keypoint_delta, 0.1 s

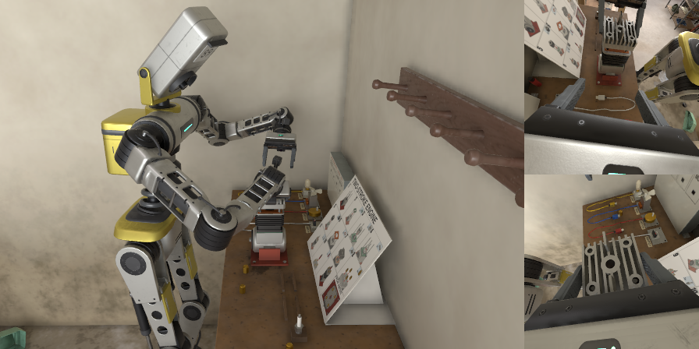R 29 619 1299, -1 64 77, 100 0 2, 96. L 62 580 1504, -12 64 -76, -99 0 16, 90. Base. Camera 830, 0 38 92, 100 -1 0

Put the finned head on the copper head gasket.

R500514499513500501485499501 L500500500 B500500500
